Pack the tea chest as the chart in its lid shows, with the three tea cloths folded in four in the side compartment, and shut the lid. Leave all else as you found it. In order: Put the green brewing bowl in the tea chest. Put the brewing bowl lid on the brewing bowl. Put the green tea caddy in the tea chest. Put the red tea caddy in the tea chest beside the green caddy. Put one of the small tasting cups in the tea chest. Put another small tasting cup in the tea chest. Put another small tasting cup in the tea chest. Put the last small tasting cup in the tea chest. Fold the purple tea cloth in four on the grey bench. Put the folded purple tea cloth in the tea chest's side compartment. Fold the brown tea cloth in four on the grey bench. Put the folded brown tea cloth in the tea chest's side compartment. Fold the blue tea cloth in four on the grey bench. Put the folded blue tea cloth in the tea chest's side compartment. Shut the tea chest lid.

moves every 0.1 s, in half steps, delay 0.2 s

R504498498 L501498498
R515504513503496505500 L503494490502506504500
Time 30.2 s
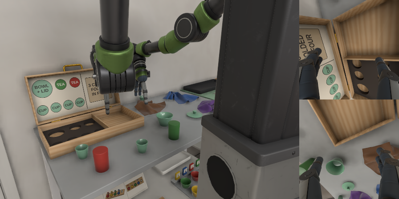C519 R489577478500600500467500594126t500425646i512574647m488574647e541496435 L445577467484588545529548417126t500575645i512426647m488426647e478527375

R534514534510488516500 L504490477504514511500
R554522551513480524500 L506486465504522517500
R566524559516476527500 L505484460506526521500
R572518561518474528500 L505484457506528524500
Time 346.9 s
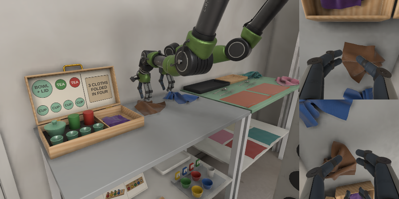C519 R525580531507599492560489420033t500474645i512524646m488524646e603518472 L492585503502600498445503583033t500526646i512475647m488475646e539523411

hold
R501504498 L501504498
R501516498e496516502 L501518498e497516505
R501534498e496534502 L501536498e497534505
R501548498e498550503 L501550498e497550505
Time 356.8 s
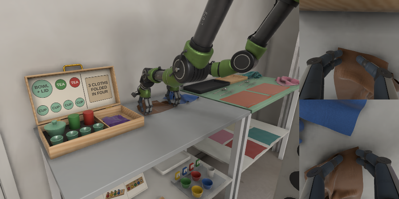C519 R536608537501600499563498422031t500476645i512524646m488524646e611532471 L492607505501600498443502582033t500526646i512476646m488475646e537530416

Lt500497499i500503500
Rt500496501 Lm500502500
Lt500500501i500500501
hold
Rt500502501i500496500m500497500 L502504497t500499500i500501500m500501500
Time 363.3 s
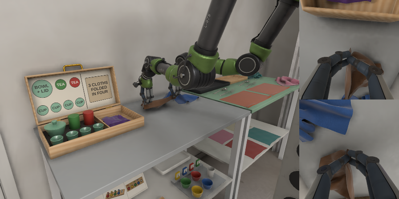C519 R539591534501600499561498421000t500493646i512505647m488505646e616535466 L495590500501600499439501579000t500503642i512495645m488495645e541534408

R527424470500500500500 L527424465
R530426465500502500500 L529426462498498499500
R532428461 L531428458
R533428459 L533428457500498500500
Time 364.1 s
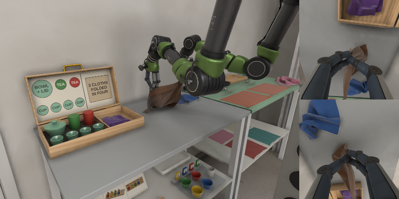C519 R547566524500600500560500420000t500493646i512505647m488505646e623538460 L503566489500600500437500577000t500503642i512495645m488495645e546538399

R541440450 L540440449
R543444447 L542444446
R546448444 L544448443
R547450442500500500500 L547450442500498500500m500514493
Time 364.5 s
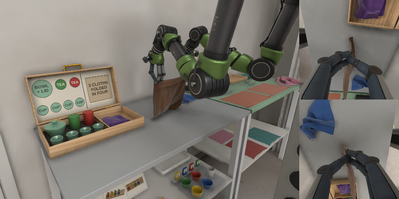C519 R554555516500600500560500420000t500493646i512505647m488505646e627539456 L510555481500600500436500577000t500503642i512495645m488495645e549539395

R548454440 L548454440
R548454440 L548454440
R549456439 L548456440498498499500
R548456440 L548456440
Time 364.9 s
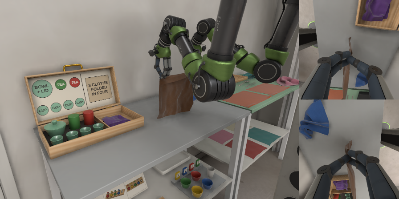C519 R561547507500600500560500420000t500493646i512505647m488505646e632540452 L517547472500600501435500576000t500503642i512495645m488495645e552540389

R541464450 L540464449
R526476467 L526476467
hold
L504496493
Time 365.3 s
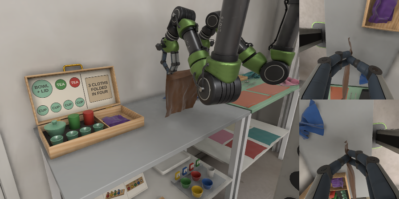C519 R568541499500600500560500420000t500493646i512505647m488505646e635541450 L524541464500600500435500576000t500503642i512495645m488495645e553540386

hold
hold
hold
hold
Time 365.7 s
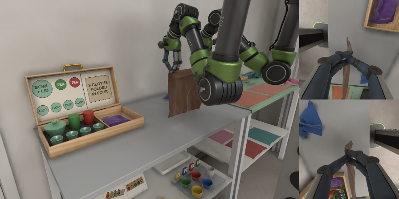C519 R569540497500600500560500420000t500493646i512505647m488505646e635541449 L525540462501600500435500576000t500503642i512495645m488495645e553540386

hold
hold
L502500497
hold
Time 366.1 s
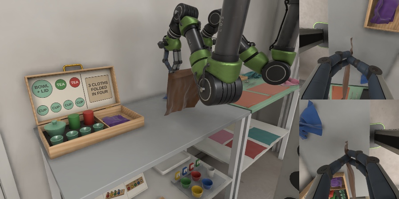C519 R569540497500600500560500420000t500493646i512505647m488505646e635541449 L525540462501600500435500576000t500503642i512495645m488495645e553540386

hold
hold
hold
hold
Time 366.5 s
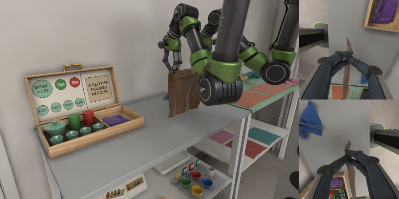C519 R569540497500600500560500420000t500493646i512505647m488505646e635541449 L525540461501600500435501576000t500503642i512495645m488495645e554541385

hold
hold
hold
hold
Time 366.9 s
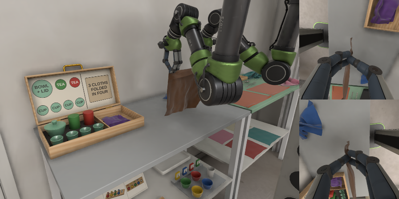C519 R569540497500600500560500420000t500493646i512505647m488505646e635541449 L525540461501600500435501576000t500503642i512495645m488495645e554541385

hold
hold
hold
hold
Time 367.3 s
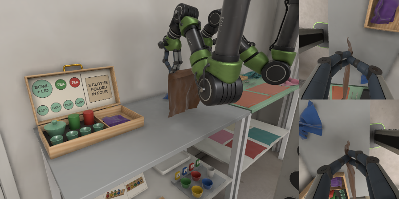C519 R569540497500600500560500420000t500493646i512505647m488505646e635541449 L525540461501600500435501576000t500503642i512495645m488495645e554541385

hold
hold
hold
hold
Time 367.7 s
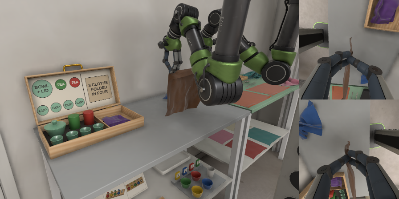C519 R569540497500600500560500420000t500493646i512505647m488505646e635541449 L525540461501600500435501576000t500503642i512495645m488495645e554541385

hold
hold
R516512494 L516510494
R528524490500502500500 L528524490
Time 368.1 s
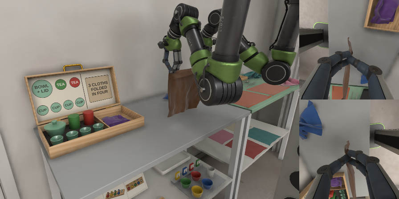C519 R569540497500600500560500420000t500493646i512505647m488505646e635541449 L525540461501600500435501576000t500503642i512495645m488495645e554541385

R537534486 L537536486
R540540485 L539540487
R530546493502502501500 L529544492502500501500
R516550501 L515548503
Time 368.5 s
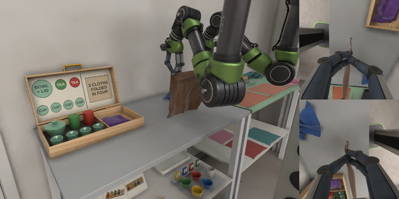C519 R572543496500600499559499419000t500493646i512505647m488505646e640541446 L528543461501600500435501576000t500503642i512495645m488495645e555541381

R495548511 L495548511i500513493
R480544520500498500500 L480546520
R469538526 L469540526500500500500
R464534529 L463534528
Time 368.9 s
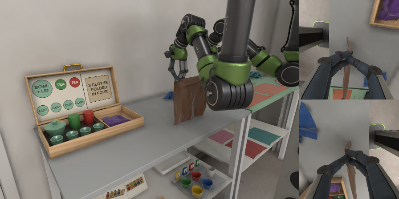C519 R575550495500600500559500419000t500493646i512505647m488505646e647541442 L532550460500600500435500576000t500503642i512495645m488495645e556541376

R463530531 L463530531
R463528531 L463528531
R464528534 L462528533
R463526536 L461526535
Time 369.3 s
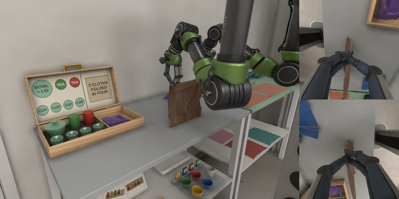C519 R569557501500600500559499419000t500493646i512505647m488505646e643541445 L525557466500600500435500576000t500503642i512495645m488495645e555541379

R463526536 L461526535
R463524536 L463524536
R463526536 L463524536
R463526536 L463526536
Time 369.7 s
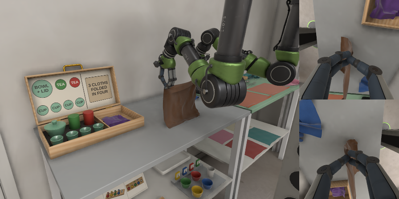C519 R563562507500600499559499420000t500493646i512505647m488505646e638541448 L519562472500600500435500576000t500503642i512495645m488495645e554541384

R465526537 L464526534
R465526537 L466528535
R467528536 L466528535
R467530536 L466530535
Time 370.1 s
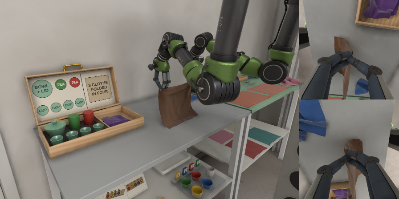C519 R558566512500600499559499420000t500493646i512505647m488505646e634540451 L514566477500600500435500576000t500503642i512495645m488495645e552540387

R467530536 L466530538
R467530536 L467530536
R467528536 L467528536
R467528536 L467528536
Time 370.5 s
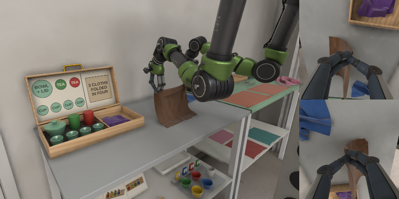C519 R552571518500600500559499420000t500493646i512505647m488505646e629539455 L508571483500600500435500576000t500503642i512495645m488495645e550539392

R468528539 L467528536
R468528539 L468528539
R468526539 L468528539
R468526539 L468526539
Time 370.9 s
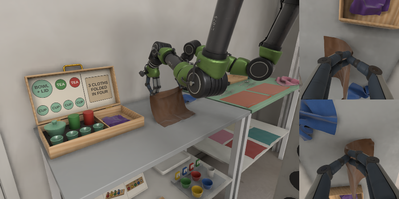C519 R546576524500600499559499419000t500493646i512505647m488505646e624538459 L503575489500600500435500576000t500503642i512495645m488495645e547538398

R468526539 L468526539
R470526540 L468526539
R470526540 L468526539
R470526540 L468526539
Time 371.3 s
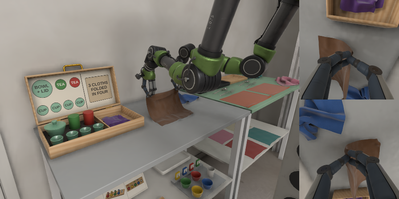C519 R540581532500600499559499420000t500493646i512505647m488505646e617535465 L497581497500600500435500576000t500503642i512495645m488495645e543535406

R468526539 L468526539
R472524537 L469524537
R478516526 L478516526
R489508514 L489508514
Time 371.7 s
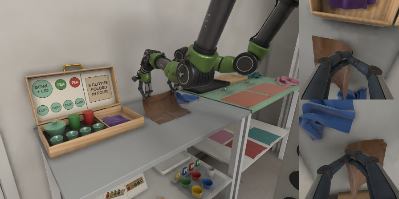C519 R536585538500600499559499420000t500493646i512505647m488505646e613533469 L492585502500600500435501576000t500503642i512495645m488495645e540533411

hold
hold
hold
hold
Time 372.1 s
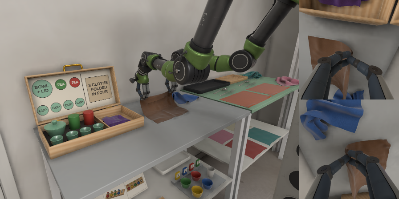C519 R533587541500600500559500420000t500493646i512505647m488505646e610531472 L489587506500600500435500576000t500503642i512495645m488495645e538531414

hold
R508498491 L506498490
R516496479 L515496481
R521496471 L521496471
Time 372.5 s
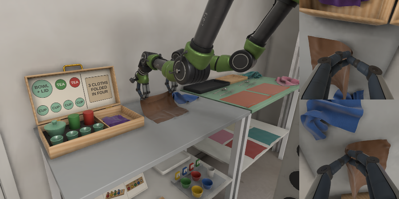C519 R533587541500600500559500420000t500493646i512505647m488505646e610531472 L489587506500600500435500576000t500503642i512495645m488495645e538531414

R524496466 L523496467500502500500
R524496466501498498500 L523496467
R524498466 L522496469
R522498469 L521498471500502500500
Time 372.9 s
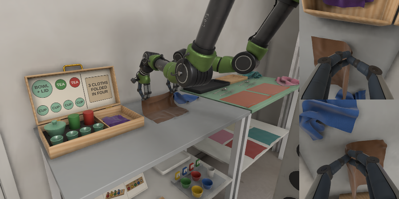C519 R535587538500600500559500420000t500493646i512505647m488505646e613533469 L491587503500600500435500576000t500503642i512495645m488495645e540533411

R522502469500500500500 L522502469
R524504470 L524506470
R525510468 L524510470499502502500
R522512469 L523512472
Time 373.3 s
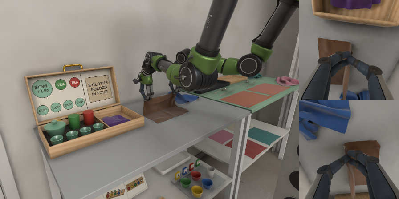C519 R539587533500600500560500420000t500493646i512505647m488505646e617535465 L495586498500600500436500577000t500503642i512495645m488495645e542535406

R522514469 L521514471
R521514471 L520514472500502500500
R522516469 L520516472
R521516471 L520516472
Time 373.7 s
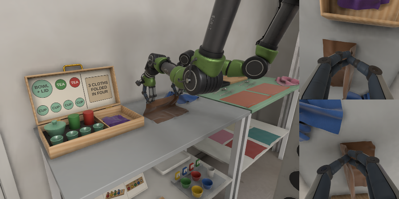C519 R542588528500600500560500420000t500493646i512505647m488505646e622537461 L498588494499600500437500577000t500503642i512496645m488495645e545537401

R521516471 L520516472
R523516472 L520516472
R523518472 L519518474
R520520472498500499500 L519520474498500499500
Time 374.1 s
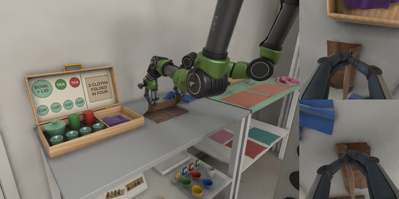C519 R546591524500600500560500420000t500493646i512505647m488505646e626539457 L501591489499600500437500578000t500503642i512496645m488495645e547538396

R519522474 L518520476
R519522474 L518522476497502498500
R518522476498500499500 L517522478
R518526476 L516526479
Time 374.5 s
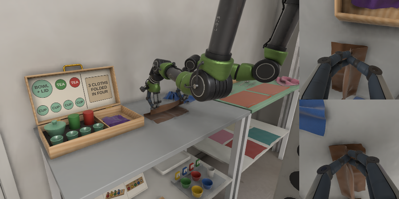C519 R549594519501600500560499420000t500493646i512505647m488505646e629540454 L504594485500600500437500578000t500503642i512496645m488495645e549539392

R515528481497500498500 L514528483499500497500
R508532488 L508532488
R502534497 L502532497
R498534503 L496534502
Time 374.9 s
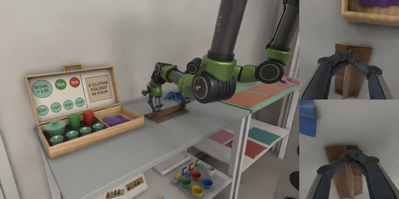C519 R552599516501600499560498420000t500493646i512505647m488505646e632540452 L507599482501600498438502578000t500503642i512496645m488495645e551540389

R495532508 L494532510
hold
R498512503 L498512503
R500504500502500501500
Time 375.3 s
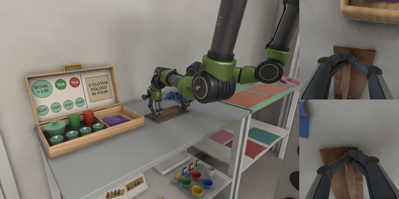C519 R551604516502600498560497420000t500493646i512505647m488505646e631540453 L506604482502600498438502578000t500503642i512496645m488495645e550540390

hold
hold
hold
R497494501497500498500 L498488503493500496500
